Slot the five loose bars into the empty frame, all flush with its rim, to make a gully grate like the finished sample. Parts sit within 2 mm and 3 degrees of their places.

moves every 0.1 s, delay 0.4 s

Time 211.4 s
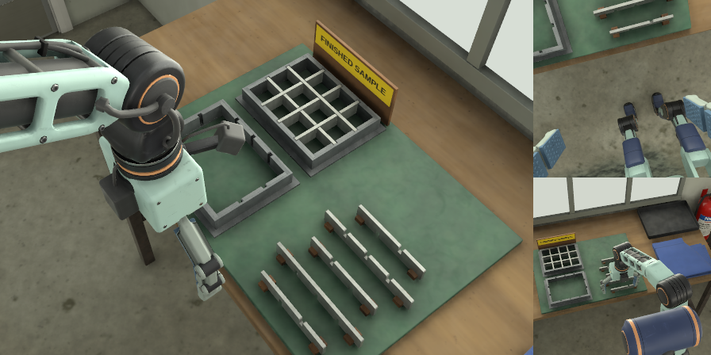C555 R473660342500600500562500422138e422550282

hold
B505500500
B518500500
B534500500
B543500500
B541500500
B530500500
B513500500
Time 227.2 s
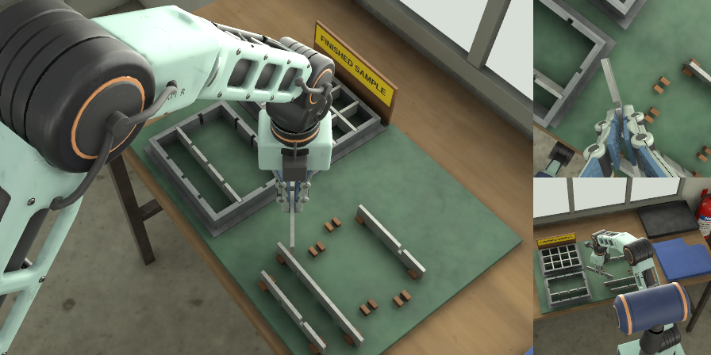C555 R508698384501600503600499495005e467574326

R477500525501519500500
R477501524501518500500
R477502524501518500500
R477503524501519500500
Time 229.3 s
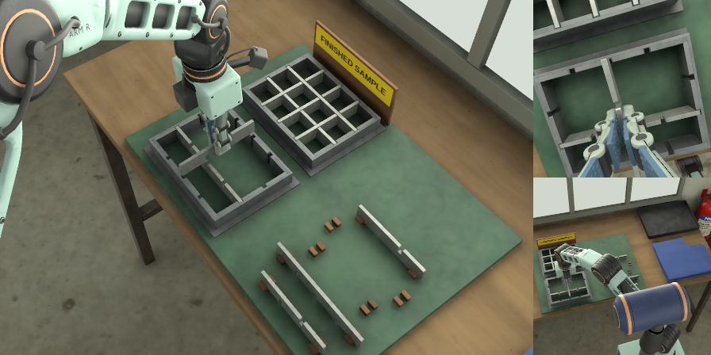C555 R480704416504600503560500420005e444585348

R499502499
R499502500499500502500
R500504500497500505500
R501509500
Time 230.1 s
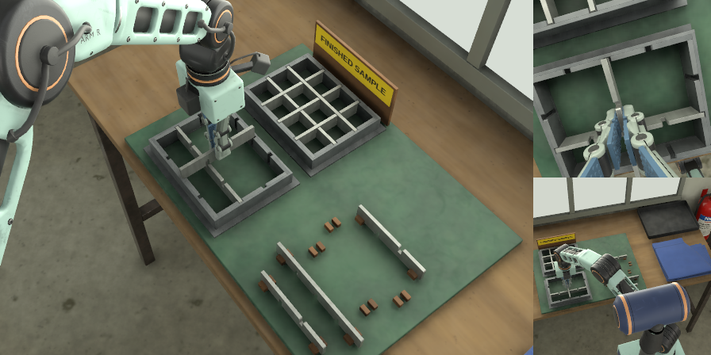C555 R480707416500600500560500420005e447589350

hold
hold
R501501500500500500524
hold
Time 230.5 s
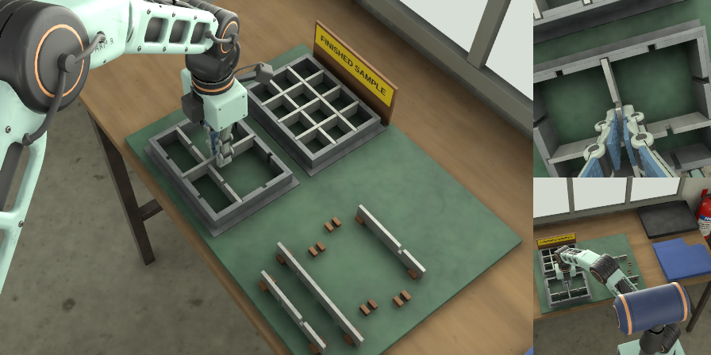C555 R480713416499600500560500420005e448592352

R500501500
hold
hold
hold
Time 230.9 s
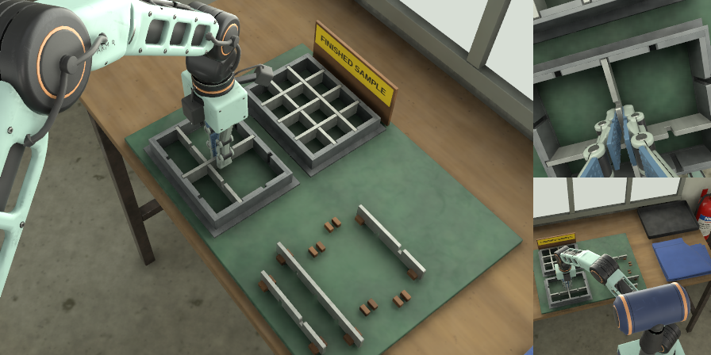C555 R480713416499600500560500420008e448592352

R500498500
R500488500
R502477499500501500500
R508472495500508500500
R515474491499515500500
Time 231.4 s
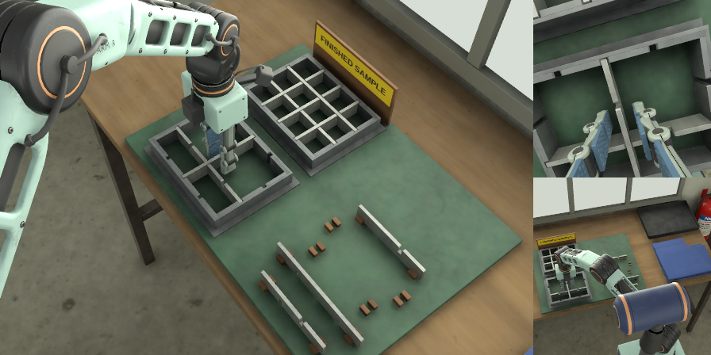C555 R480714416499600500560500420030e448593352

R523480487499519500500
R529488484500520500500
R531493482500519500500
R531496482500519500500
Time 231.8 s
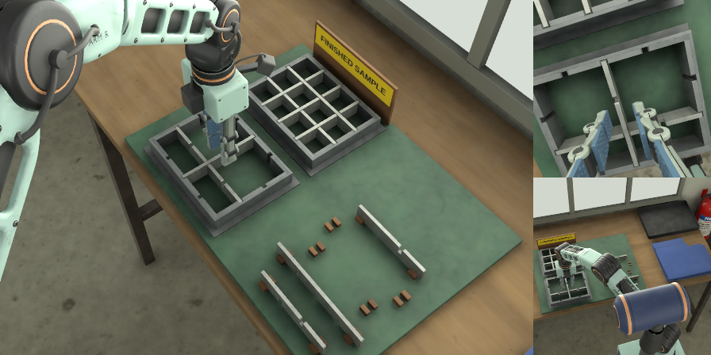C555 R481705415500600500556500417030e447588349

R531498482500519500500
R532500482500519500500
R532501483500519500500
R532501482500519500500
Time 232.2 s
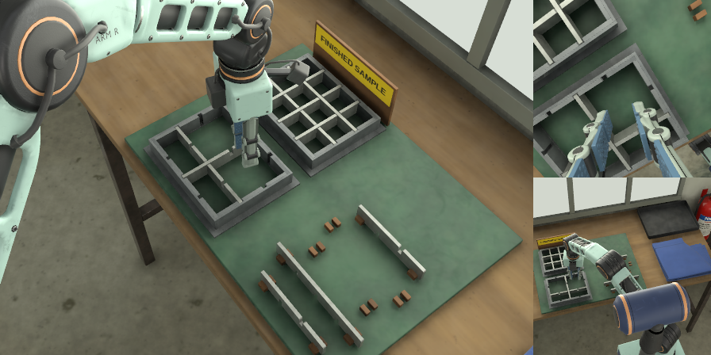C555 R493699408500600500530500405030e450585346

R531500482500518500500
R532500481500518499500
R531501482500519499500
R531501483500519500500
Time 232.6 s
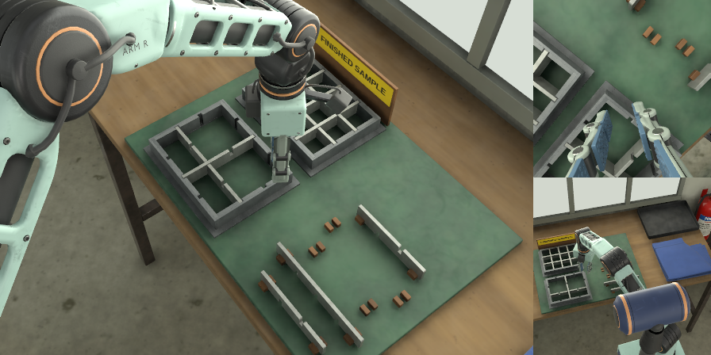C555 R507699400499600500501500400030e456585344

R531501483500519500500
R532502481500519499500
R531504482500518500500
R531505483500518500500
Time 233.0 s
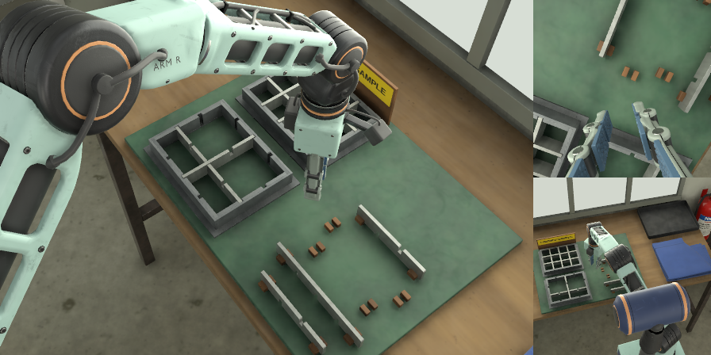C555 R521699392500600500472500404030e462587342

R531508483500519499500
R529510483500519499500
R524511486500516500500
R517511490500512500500
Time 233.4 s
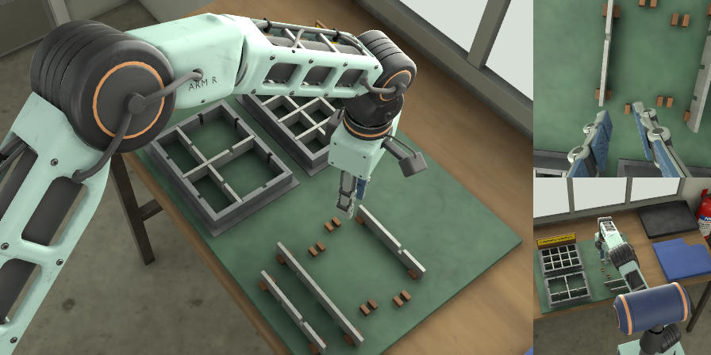C555 R535700384499600500446500416030e469591341

R510508494500507499500
R504504498500503499500
R501502500
hold
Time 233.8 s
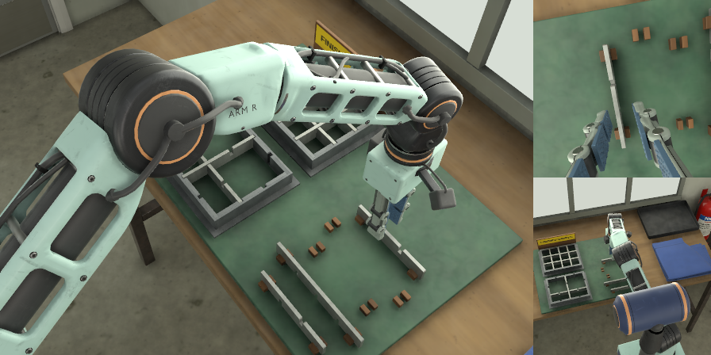C555 R547704377499600500425499434030e477598340

hold
hold
hold
R501508500
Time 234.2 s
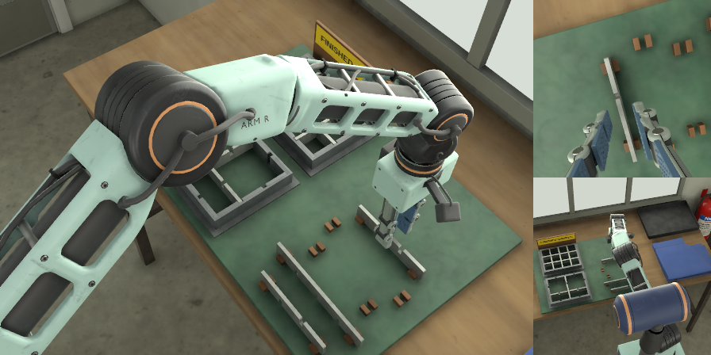C555 R550706375500600500420500439030e478600340

R501516500
R501519500500501500500
R500516499
R500509499
hold
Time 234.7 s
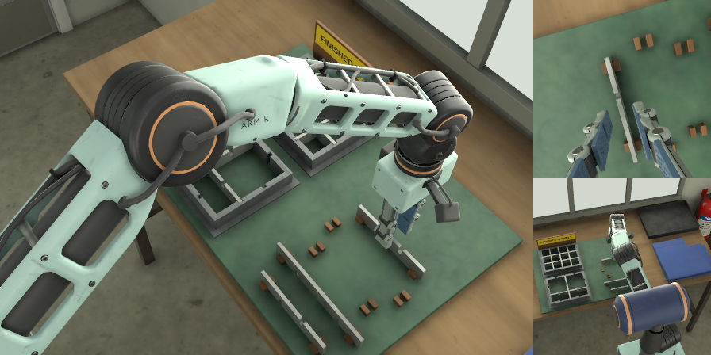C555 R550708375500600500421500439030e479601340

R500501500
hold
hold
hold
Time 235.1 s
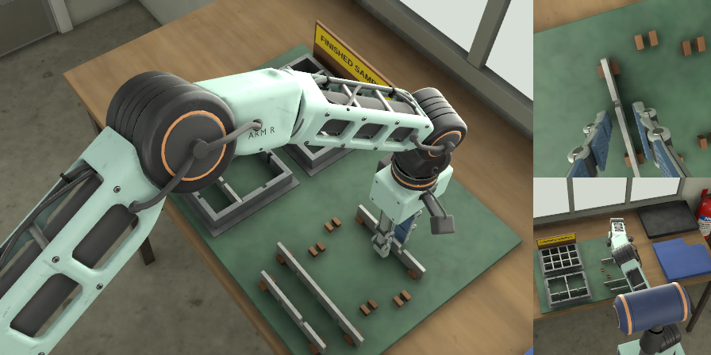C555 R550714375500600500420500440030e480605341

R500500500500500500470
hold
hold
hold
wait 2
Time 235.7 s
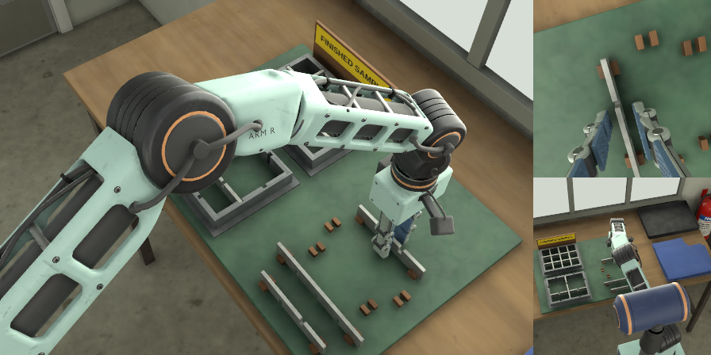C555 R550715375500600500420500440027e480605341

hold
hold
R500494500
R500484500
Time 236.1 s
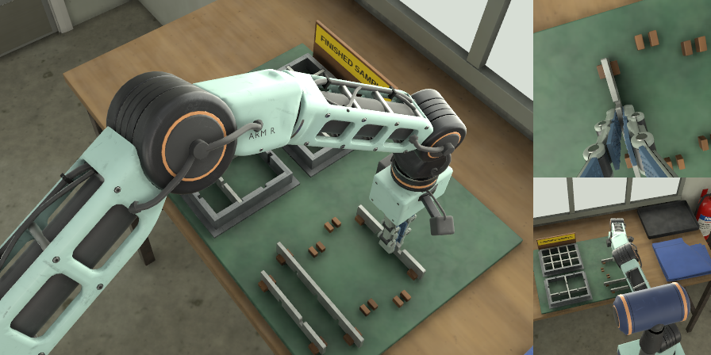C555 R550715375500600500420500440006e480605341

R497474503500496500500
R490467506500488500500
R481470512500483499500
R473478518500481499500
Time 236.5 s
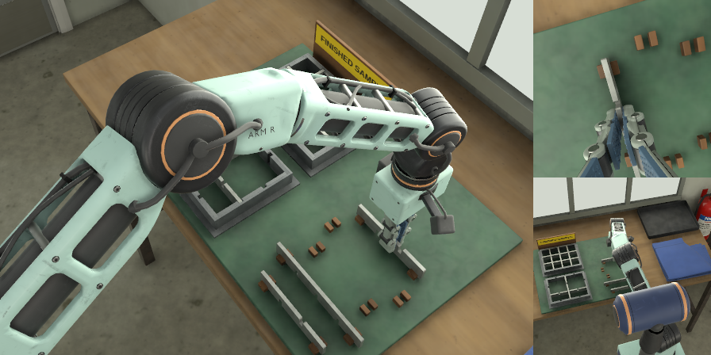C555 R550714375500600500420500440005e480604340

R468488521499481500500e478486507
R466494522499481500500
R465497522500481500500
R465498522500481500500
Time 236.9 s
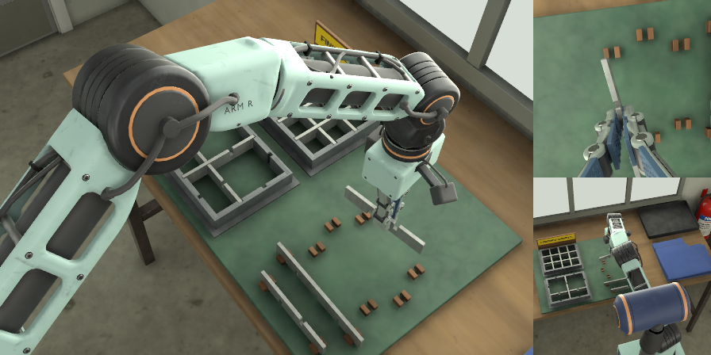C555 R544701379501600500433501426005e475595339

R465499522500482500500
R464500523500481500500
R465500522500481499500
R465500522500482500500
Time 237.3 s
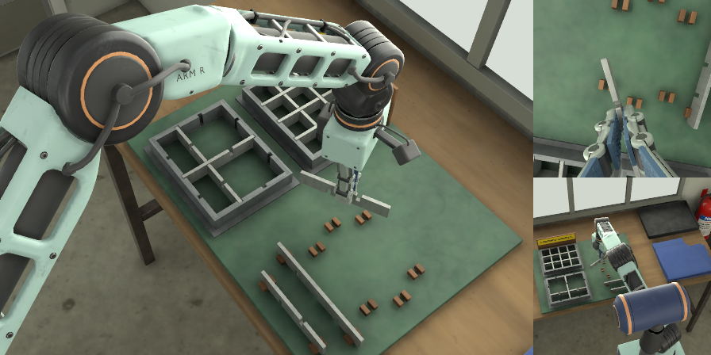C555 R529698389502600500458501409005e465589342

R465500523500482500500
R466499523500481500500
R465500522500481499500
R465500522500481499500
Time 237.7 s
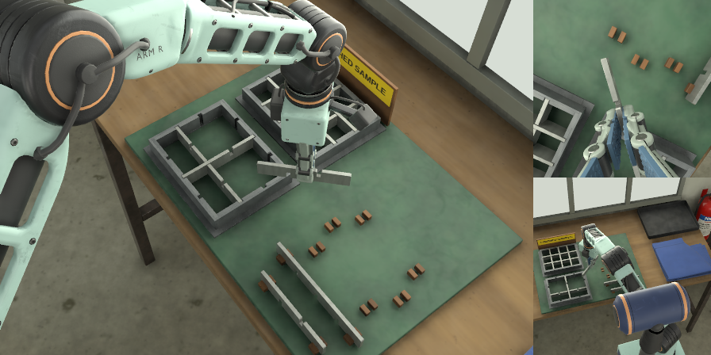C555 R513698399503600501486501401005e458586344

R464500522500481500500
R465501522500481500500
R465503523500481500500
R465505522500481499500
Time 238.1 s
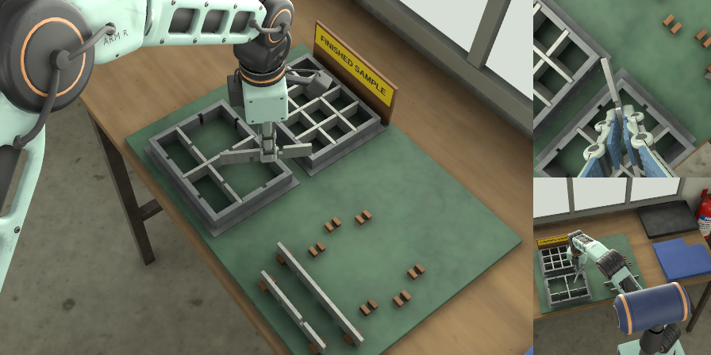C555 R500698407504600501511501401005e451585346

R468507520501483499500
R474509516501486500500
R482508511500489500500
R491505506500494500500
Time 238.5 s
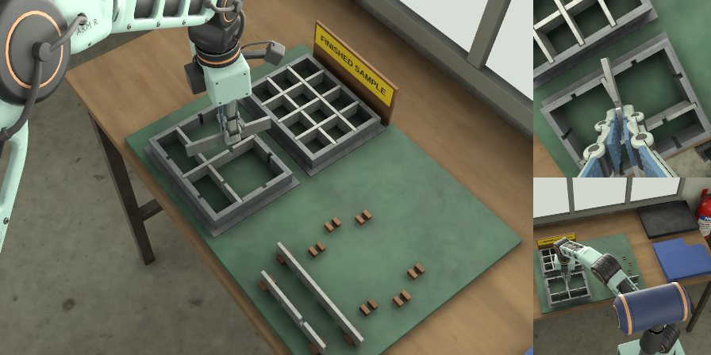C555 R483700419504600502543500410005e445586349

R497502503
R500501500
R500500499500500500500
hold
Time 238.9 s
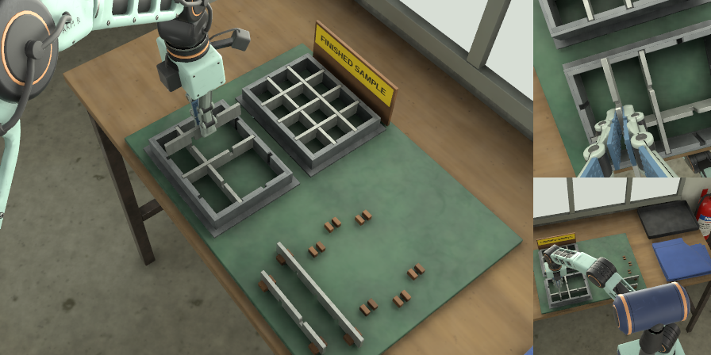C555 R473703425504600503560500420005e441590352

hold
hold
R500501500
R500503501499499499500
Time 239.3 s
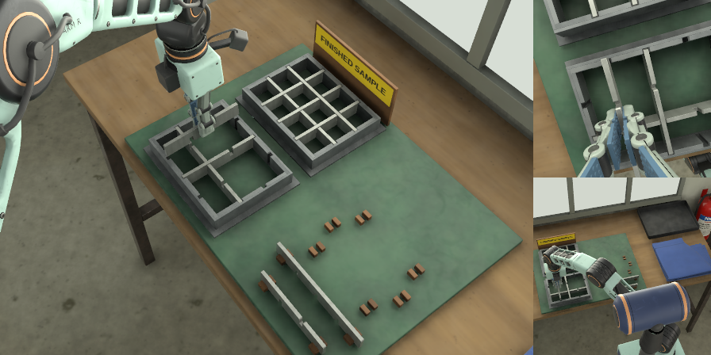C555 R472704425504600503560500420005e441590352

R501505501
R500505500
R499503499
R498502498
R499503499498500502500
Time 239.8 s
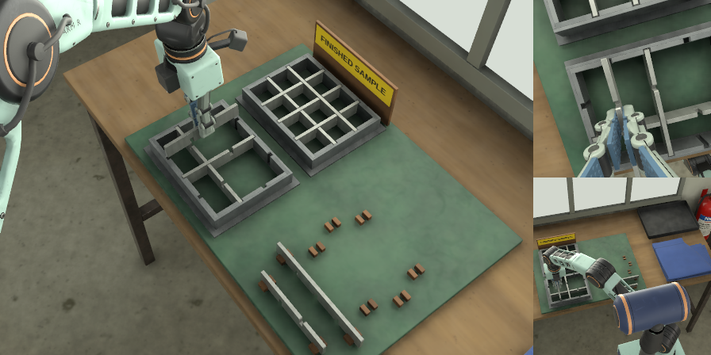C555 R472705426505600502561499421005e441591353

R501505500497500504500
R501509500
R501511500499500501500
R500511500
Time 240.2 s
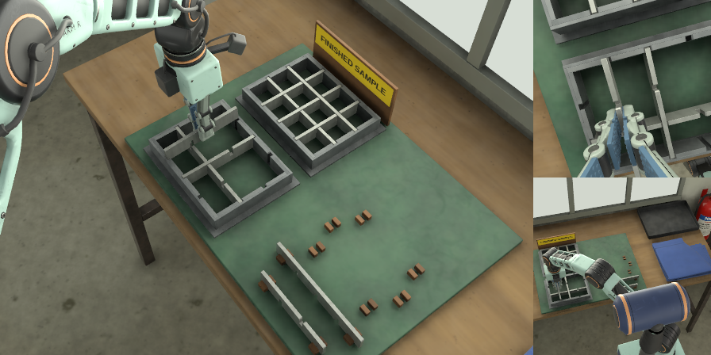C555 R472707425505600502561499421005e441592353

R501510500
R500506500
R500503500
hold
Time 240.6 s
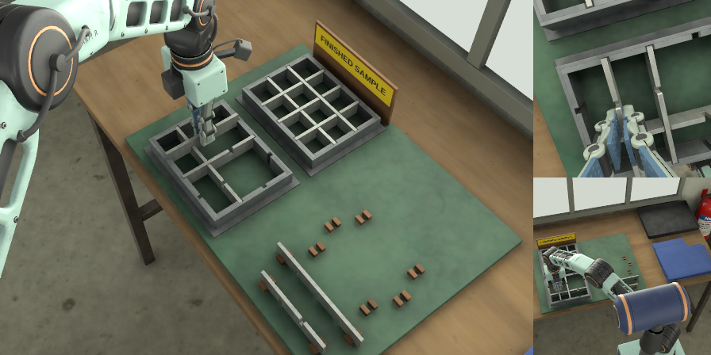C555 R472711425501600499561499420005e444596355

hold
hold
R500500500500500500524
hold
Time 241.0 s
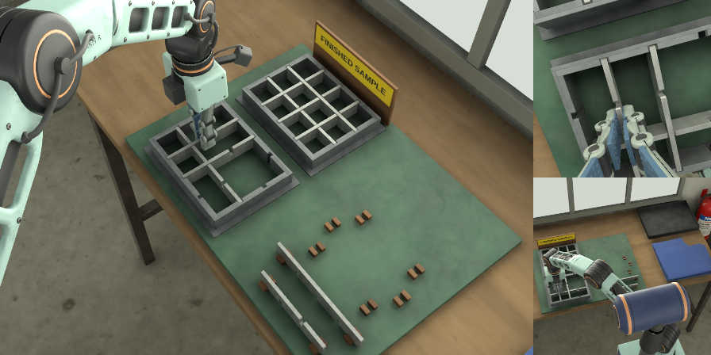C555 R472713426501600499561499420005e444598356

hold
hold
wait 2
R500494500
R500482500
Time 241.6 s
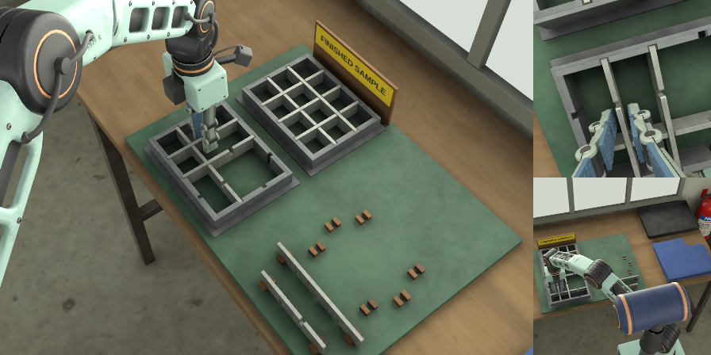C555 R472713426501600499561499420025e444598356

R503473495500504500500
R507471486500512500500
R511476476500518500500
R514484470500519500500
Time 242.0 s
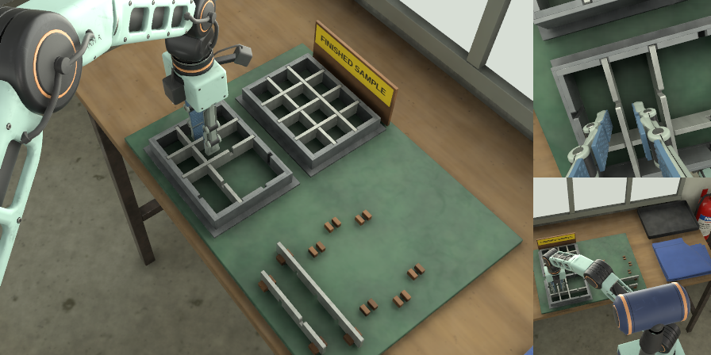C555 R472713426501600499561499420030e444598356

R516492466500519500500
R517496465500519501500
R518498464500519501500e500484486
R518499464500519500500
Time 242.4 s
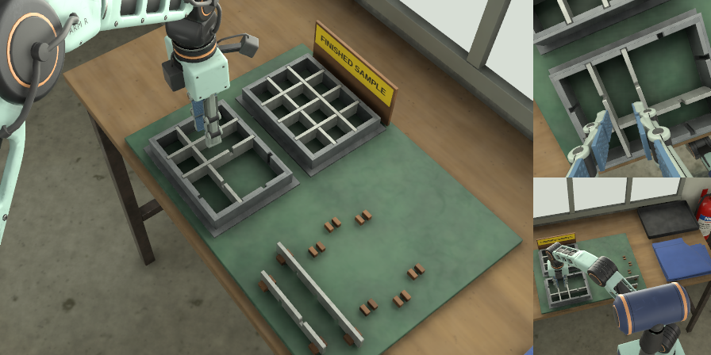C555 R475701420501600499547499412030e443588351

R516500465499519500500
R517500464499519500500
R517501464499519500500
R517500464500519500500
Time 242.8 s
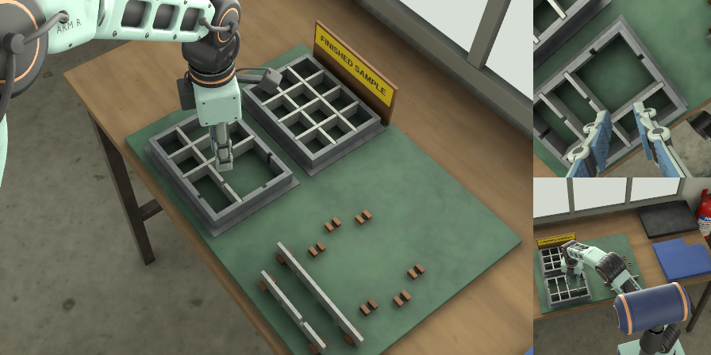C555 R483699404500600500520500402030e443579343

R518500464500519500500
R517500464500519500500
R517501464499519500500
R517502464499519500500
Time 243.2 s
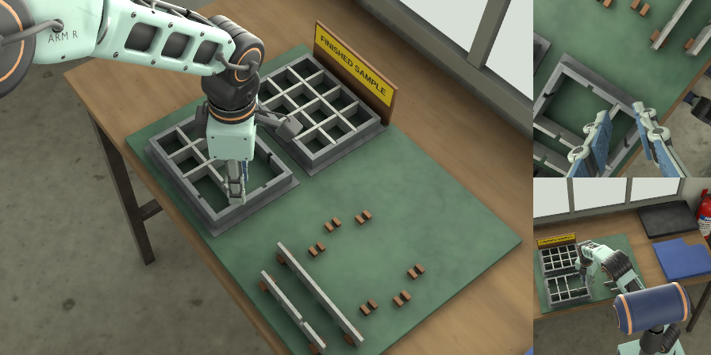C555 R490699388500600500491500400030e444573338

R518503464500519500500
R517503464500519500500
R516505465500519500500
R516508466500518500500
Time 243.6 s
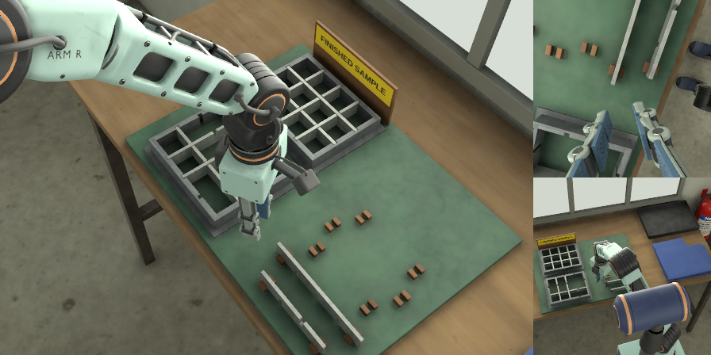C555 R497699372500600500462500407030e446569333

R515510469499517500500
R512512475499514500500
R508511484500510500500
R504507492500506500500
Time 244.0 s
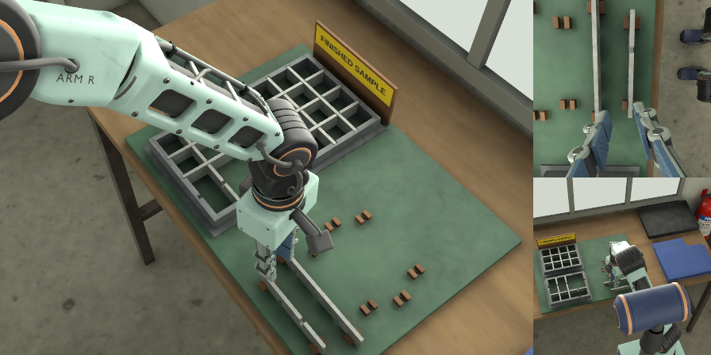C555 R504701357500600500437500422030e450567328

R501503497
hold
hold
R500508500
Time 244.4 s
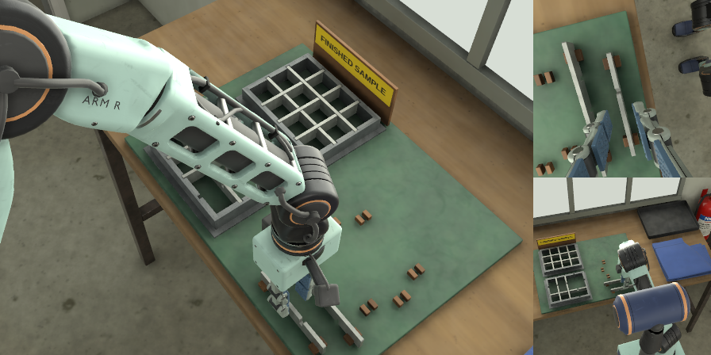C555 R510705346500600500422500438030e455569328

R500516500
R501520500
R501517500
R500510500
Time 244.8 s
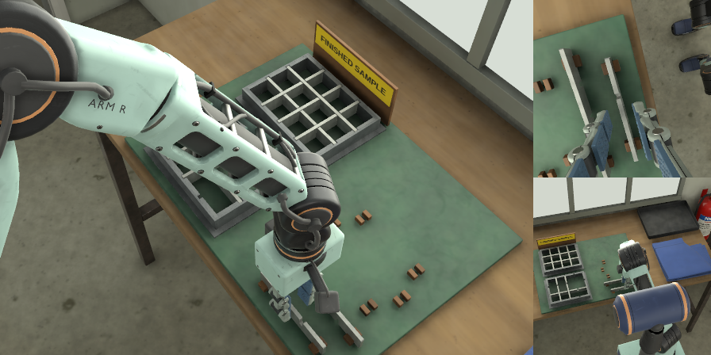C555 R510706345500600500420500439030e456569328

R500503500
hold
hold
R500500500500500500470
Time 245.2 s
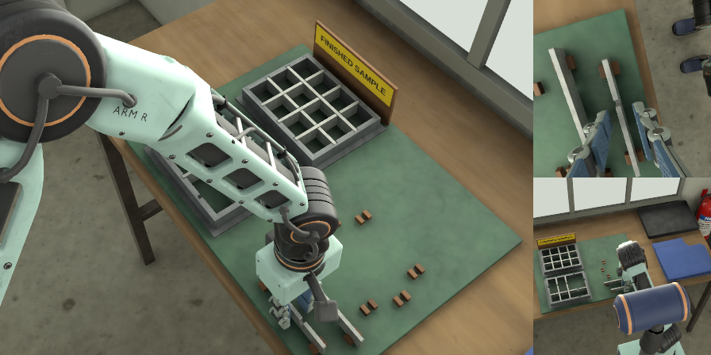C555 R510714345499600500420499439030e460573331

hold
hold
hold
hold
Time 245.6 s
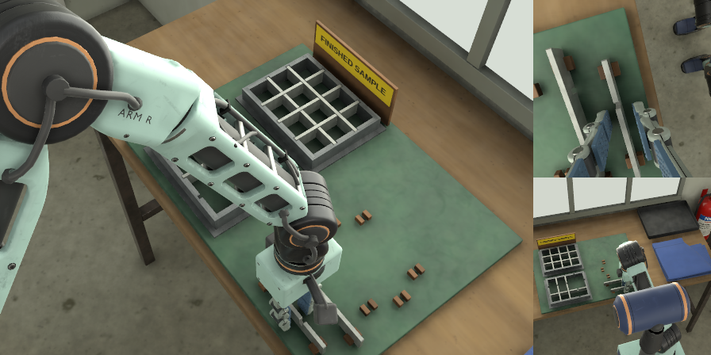C555 R510714345500600500420500439030e460574331

hold
R500498501
R500490501
R500480501500499499500
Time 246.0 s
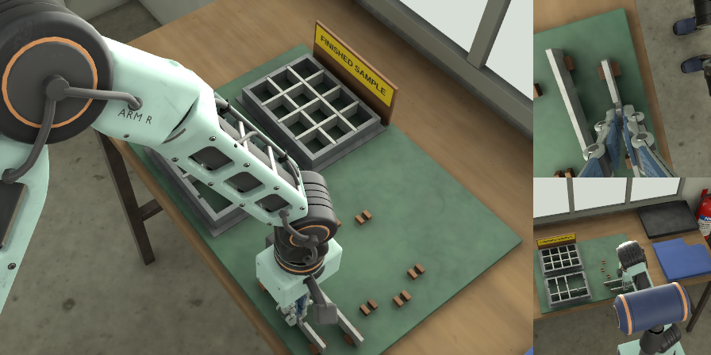C555 R510714345500600500420500439006e460574331

R498474503500492499500
R497472507500485500500
R494477515500482500500
R492483522499482499500
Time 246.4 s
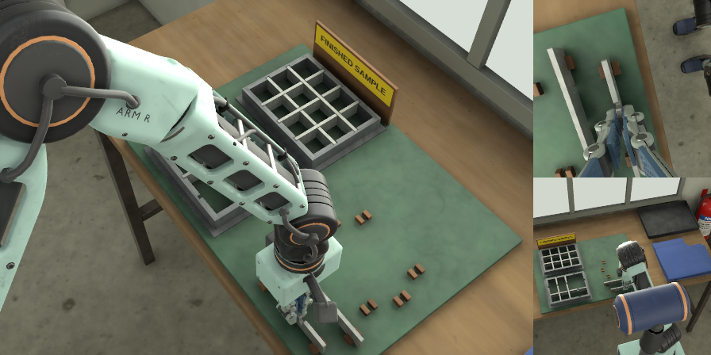C555 R510713345500600500421500439005e459573330

R490489526499481499500
R489493527500481500500
R490496528501481500500
R490497528500481499500
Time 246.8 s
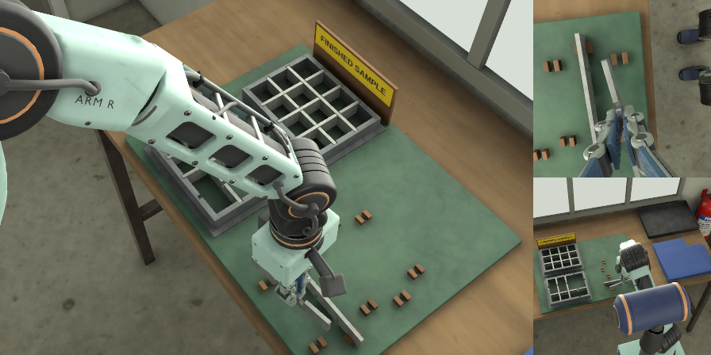C555 R509702348501600500433501425005e453567326

R489498528500481499500
R488499529500481500500
R490500528501481499500
R490500528501482499500
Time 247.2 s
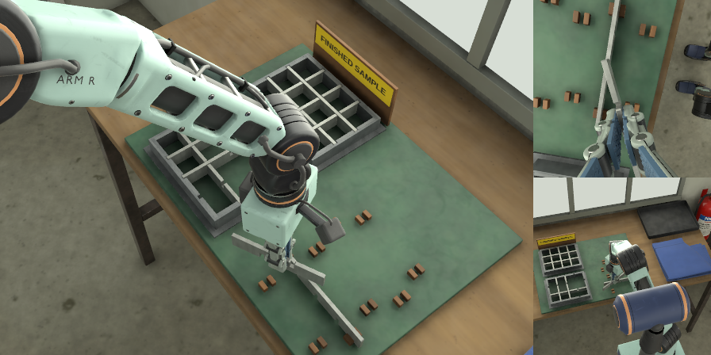C555 R504698360502600500458501409005e450567327

R489500528500482499500
R489500528500481500500
R489501528500481500500
R490501528501481499500
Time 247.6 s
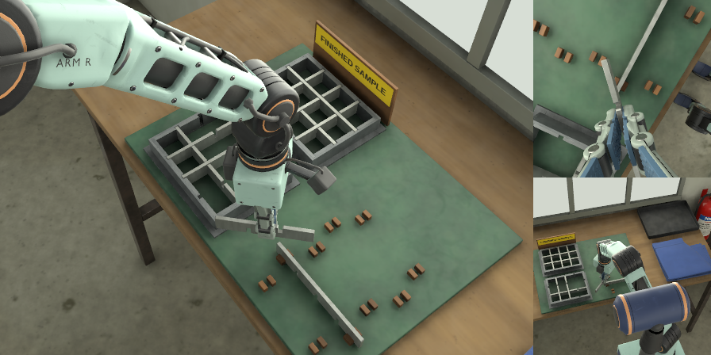C555 R500698373503600501486501401005e449569331

R489502528501481499500
R489503528500481499500
R490504528500481499500
R489506526501482500500
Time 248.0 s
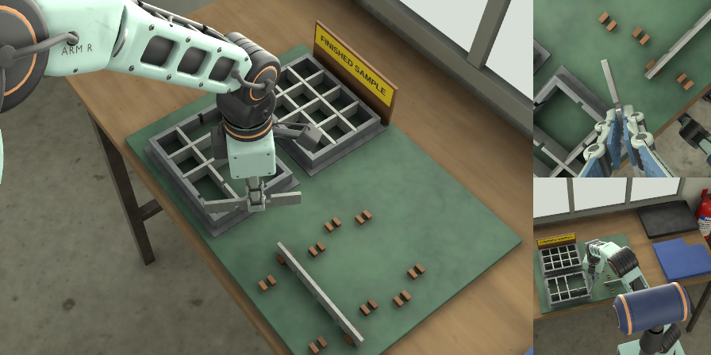C555 R495699385503600501515501401005e448572335

R491507521501484500500
R494507516500487499500
R496506510500492499500
R498503505501497500500
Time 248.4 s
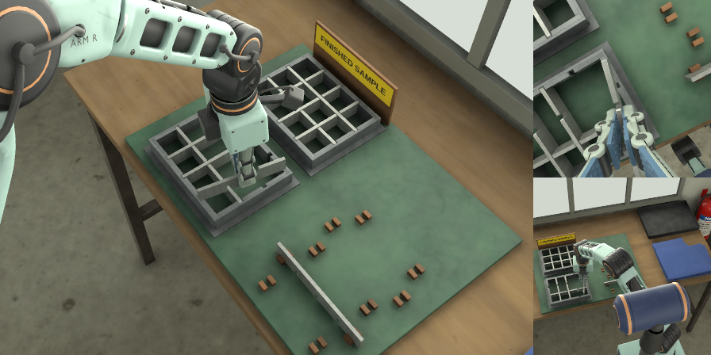C555 R490700398504600502543500410005e448576339

R500501501501499500500
hold
R500499500
hold
